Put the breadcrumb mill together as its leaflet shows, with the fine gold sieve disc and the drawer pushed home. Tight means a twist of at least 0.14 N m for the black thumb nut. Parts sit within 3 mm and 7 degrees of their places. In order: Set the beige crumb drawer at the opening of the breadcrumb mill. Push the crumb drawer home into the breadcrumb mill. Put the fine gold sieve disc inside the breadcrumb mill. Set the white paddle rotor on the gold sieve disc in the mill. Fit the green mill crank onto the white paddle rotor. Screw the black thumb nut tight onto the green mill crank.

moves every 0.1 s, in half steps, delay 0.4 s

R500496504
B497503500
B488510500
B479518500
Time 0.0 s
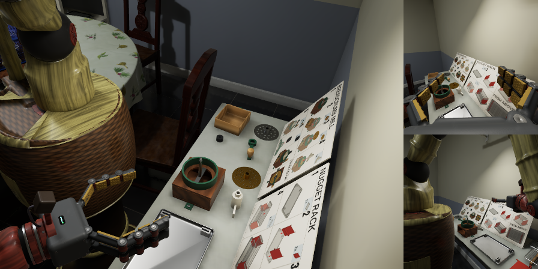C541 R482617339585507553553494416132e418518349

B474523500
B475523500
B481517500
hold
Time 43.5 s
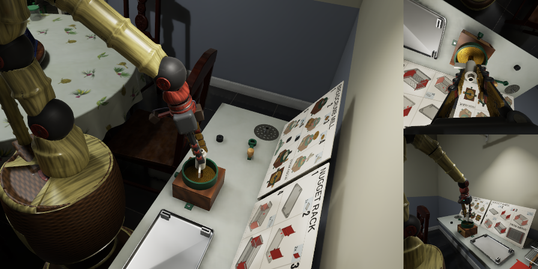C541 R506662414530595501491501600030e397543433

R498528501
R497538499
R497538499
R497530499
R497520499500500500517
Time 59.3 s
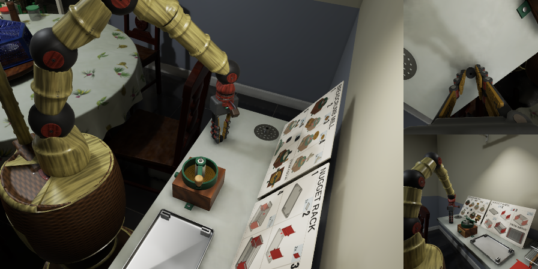C541 R527699476499600500410499456025e450562452

R478440435499482503500
R474438426499478503500
R474438421498478501500
R473438420498478501500
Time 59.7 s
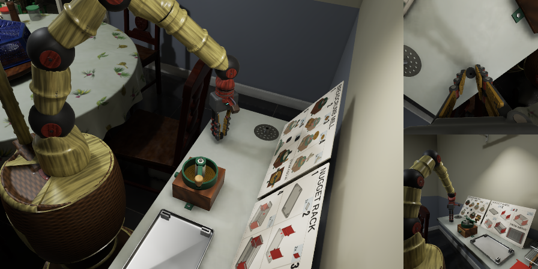C541 R526692474501600500411501455025e446559450

R473438420498478501500
R472438421498478501500
R472438421496476502500
R473438420496476502500
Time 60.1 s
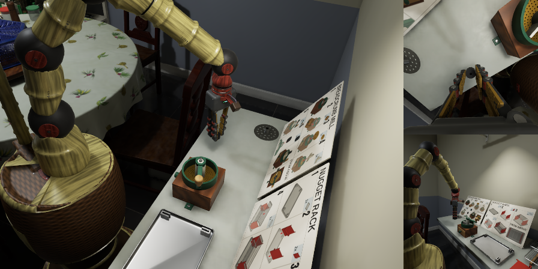C541 R521680459500600501419501442025e435552442

R473438420498478501500
R473444418498478501500
R472464416498476501500
R473488418496478502500
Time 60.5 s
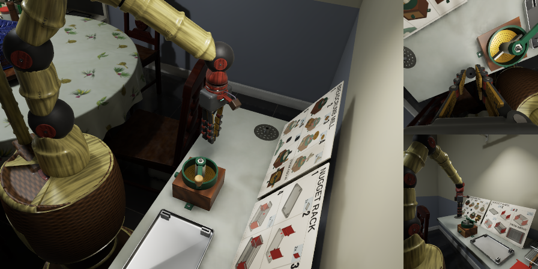C541 R516667442500600501430501429025e424547436

R478506435496482502500
R484512457498488501500
R492508479
hold
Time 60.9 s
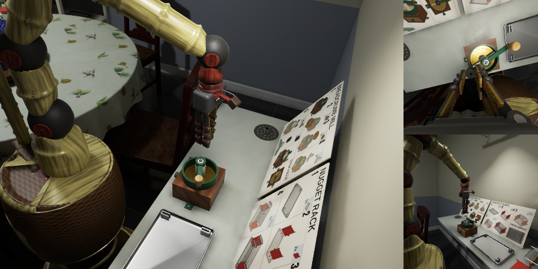C541 R510656424500600501443501418025e415544432

R496496500
hold
hold
hold
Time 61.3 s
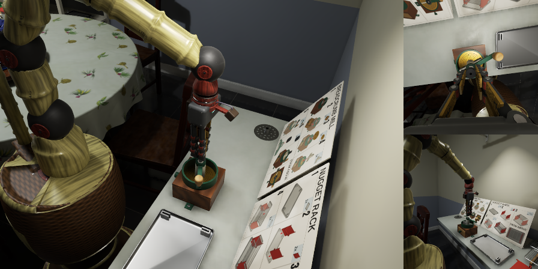C541 R507659414499600500451500413025e414544430

R498502501499490498500
R498508501499482498500
R498512501502486499500
R498514501502494499500
